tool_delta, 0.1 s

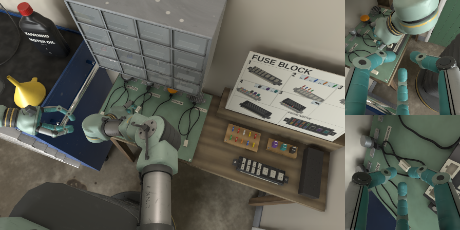R -175 878 391, 33 74 58, -36 67 -65, 23, tips 0 -20 147, 17 10 146, -17 10 146. L -359 733 276, 87 50 4, 29 -43 -85, 30, tips 0 23 146, 19 -11 146, -20 -12 147. Base. Camera 1721, -1 92 39, 100 1 0

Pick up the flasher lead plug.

R500499504500500500501t500500500i500500500m500500500 L500500500500500500499t500500500i501500499m500500500 B500500500
